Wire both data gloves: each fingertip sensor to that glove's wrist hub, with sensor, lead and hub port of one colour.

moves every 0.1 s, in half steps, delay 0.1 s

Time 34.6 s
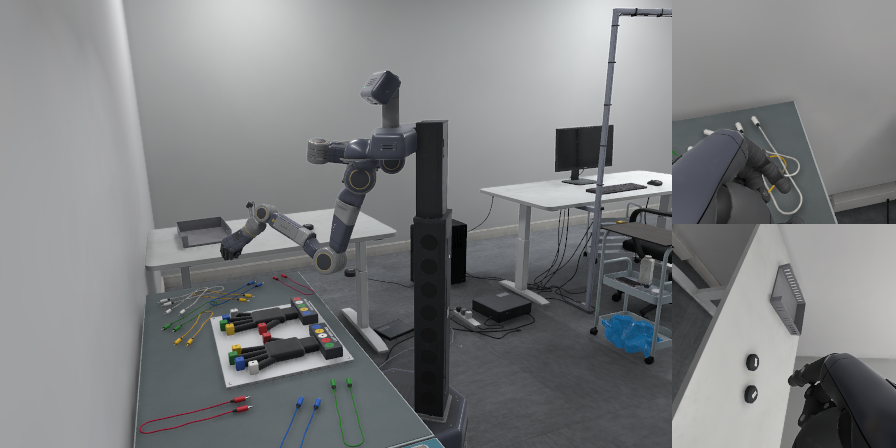C514 R515591817503577564400500504072t515488623i515606624m506543574r490540566l479539560e477548749 L392638691477586545588500547012t515472624i515433626m506456574r490460566l478461559e488629642

L496500493495504497500
L491500487486508494500
L484500479478510490500
L480502475474512489500
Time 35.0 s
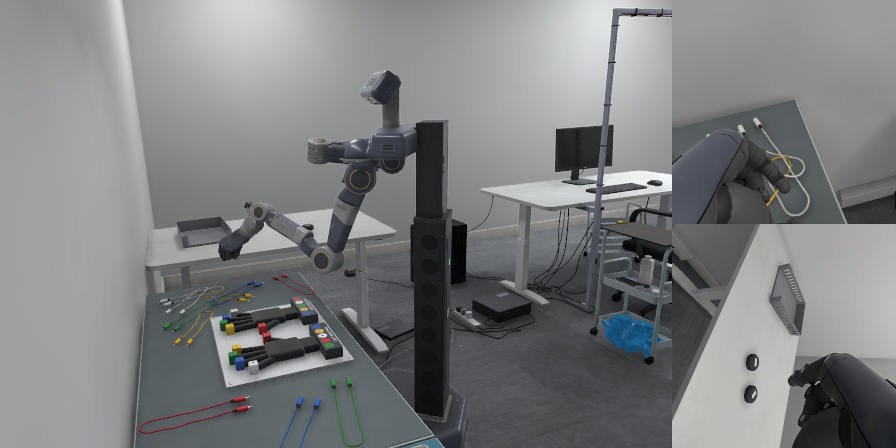C514 R515591817503577564400500504072t515488623i515606624m506543574r490540566l479539560e477548749 L390639689481590539590500543012t515472624i515433626m506456574r490460566l478461559e485628642

L479502471471514488500
L476502468470514487500
L475504466468514488500
L476504468467516490500
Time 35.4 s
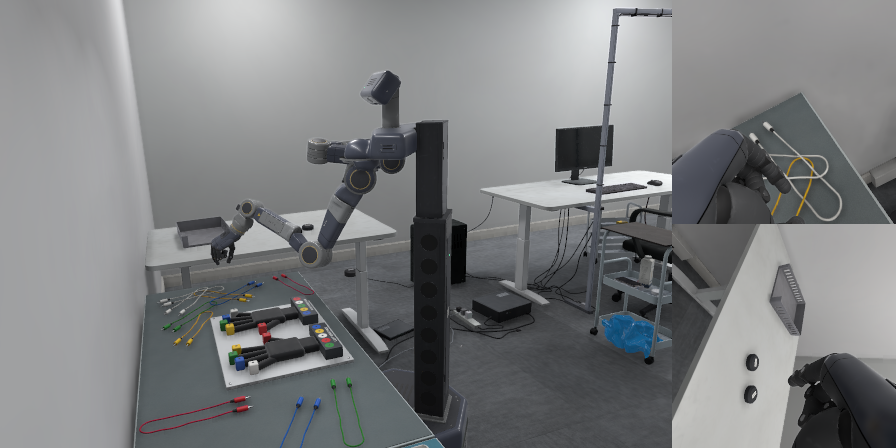C514 R515591817503577564400500504072t515488623i515606624m506543574r490540566l479539560e477548749 L385640682493598519594500533012t515472624i515433626m506456574r490460566l478461559e476623642

L478504466467516490500
L476504465468514491500
L476506465466514492500
L475506466466516495500
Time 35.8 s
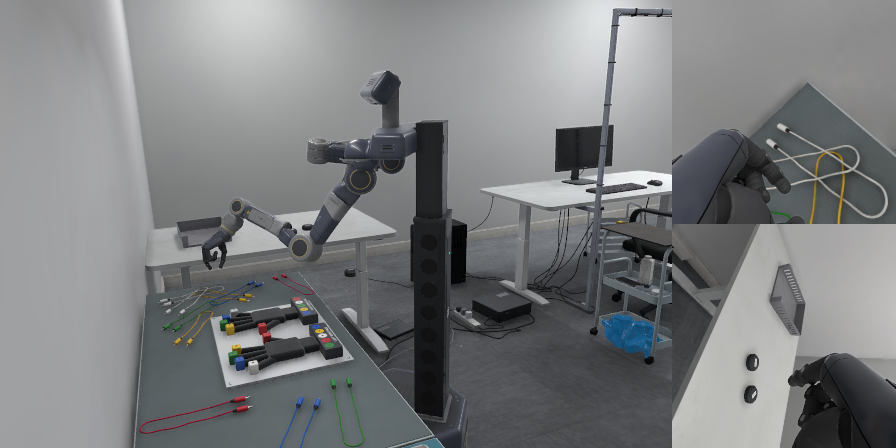C514 R515591817503577564400500504072t515488623i515606624m506543574r490540566l479539560e477548749 L380641673502600494598500522012t515472624i515433626m506456574r490460566l478461559e468617641

L476508468466516495500
L478508466466514495500
L479508465468514497500
L479510465466516498500
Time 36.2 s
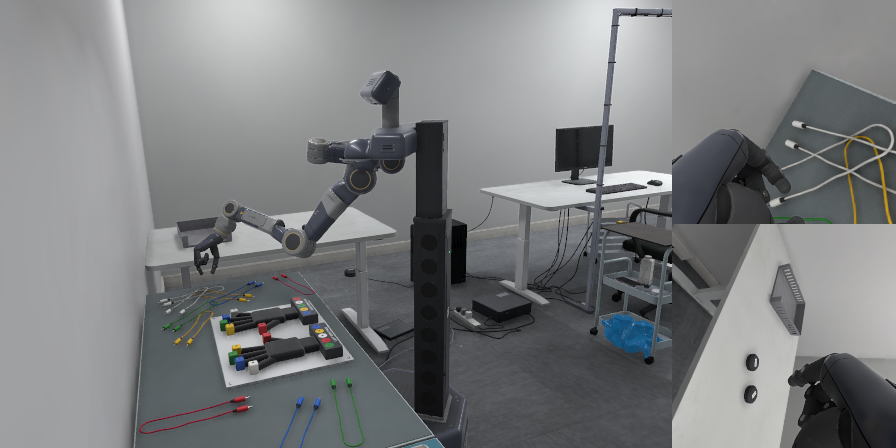C514 R515591817503577564400500504072t515488623i515606624m506543574r490540566l479539560e477548749 L374643665504595468599500511012t515472624i515433626m506456574r490460566l478461559e463613641

L478512463466516498500
L478512463466514501500
L479514465466514501500
L479516465466516501500
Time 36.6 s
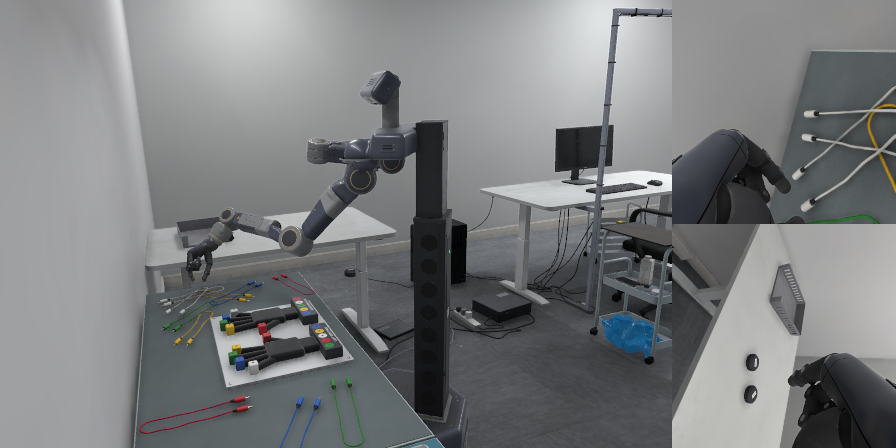C514 R515591817503577564400500504072t515488623i515606624m506543574r490540566l479539560e477548749 L370645657500585447600500500012t515472624i515433626m506456574r490460566l478461559e460610640

L481520464467516502500
L482524462467516505500e498498489
L484532464470514505500
L486536464473512506500
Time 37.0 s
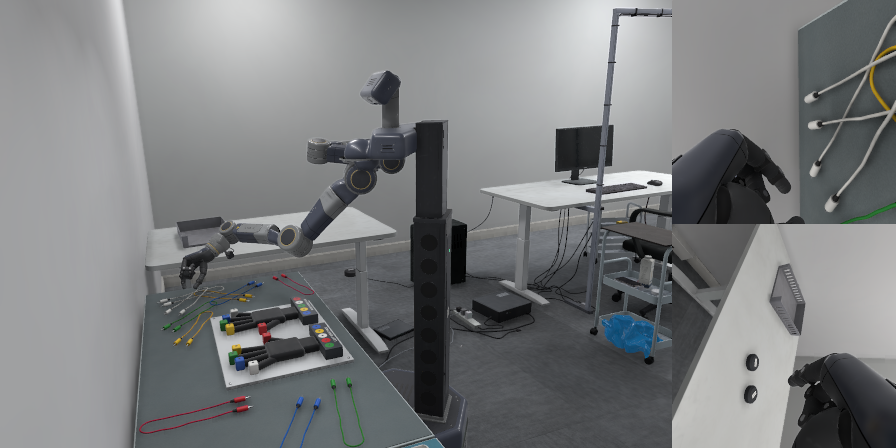C514 R515591817503577564400500504072t515488623i515606624m506543574r490540566l479539560e477548749 L364650647490566425599500487012t515472624i515433626m506456574r490460566l478461559e460610638

L492540470481508503500
L494536478490504501500
L499520490
hold
